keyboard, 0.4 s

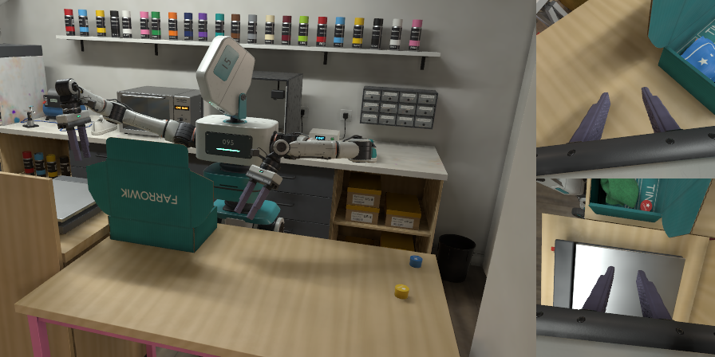R -690 466 1589, 14 99 -4, -26 0 -97, 40. L -59 587 1381, -44 81 -39, -66 0 75, 57. Base. Camera 747, 1 32 95, 100 -4 0

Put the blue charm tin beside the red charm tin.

L> d79 f6 s42 q14
